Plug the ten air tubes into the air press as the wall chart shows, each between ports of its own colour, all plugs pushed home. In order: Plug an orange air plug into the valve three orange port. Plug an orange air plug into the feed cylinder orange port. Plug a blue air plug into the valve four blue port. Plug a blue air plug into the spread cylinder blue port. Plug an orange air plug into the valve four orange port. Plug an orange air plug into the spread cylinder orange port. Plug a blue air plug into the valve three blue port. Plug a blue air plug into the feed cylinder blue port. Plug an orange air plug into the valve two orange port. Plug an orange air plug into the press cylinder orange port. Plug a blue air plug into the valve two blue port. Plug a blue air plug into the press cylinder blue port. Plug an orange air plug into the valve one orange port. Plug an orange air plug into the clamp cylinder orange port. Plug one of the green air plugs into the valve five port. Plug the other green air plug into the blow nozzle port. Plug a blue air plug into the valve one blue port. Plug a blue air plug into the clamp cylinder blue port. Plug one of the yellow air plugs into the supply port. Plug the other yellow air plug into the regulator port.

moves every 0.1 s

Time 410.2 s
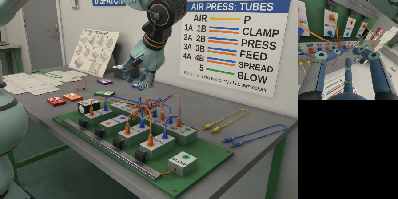C519 R490544441470581550458442569026t500479647i518511647m482511647e435458439

B506535501
B506533501
B505531501
B505528501
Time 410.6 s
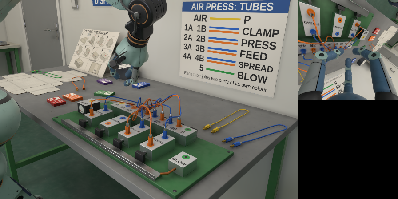C519 R479544452470581550458442569026t500479647i518511647m482511647e424458450

B504524501
B503521500
B503517500
B502512500
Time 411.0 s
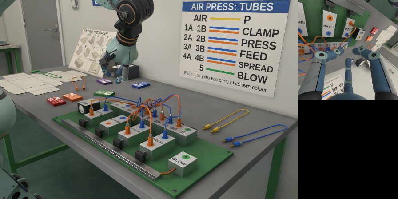C519 R472544458470581550457442569026t500479647i518511647m482511647e417458456

B501508501
hold
hold
hold
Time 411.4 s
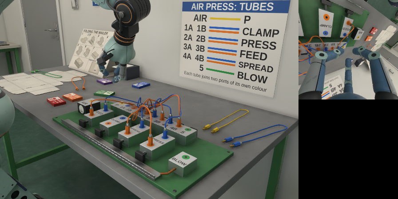C519 R470544460470581550457442569026t500479647i518511647m482511647e415458458

hold
hold
R497488505499500499500
R494477512497500499500
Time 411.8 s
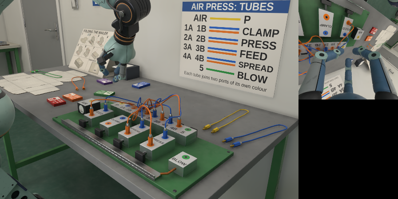C519 R470542460471582550457442570026t500479647i518511647m482511647e414457458

R488478526494500498500
R482484540492501497500
R478489547490501497500
R476493549490501497500
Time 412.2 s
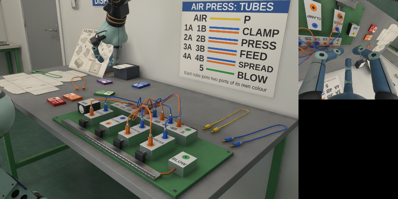C519 R463535476474588540456453576026t500479647i518511647m482511647e404442471

R477496549490501497500
R477498548489501496500
R477499549488500496500
R477499549488501496500
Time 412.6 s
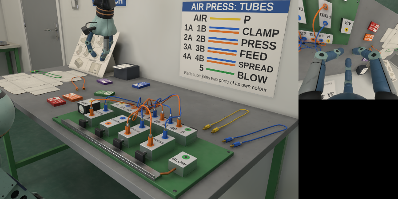C519 R453534497480595524455469584026t500479647i518511647m482511647e390432485

R477499549488501495500
R477499549489501495500
R477499549489501495500
R477500550488501495500
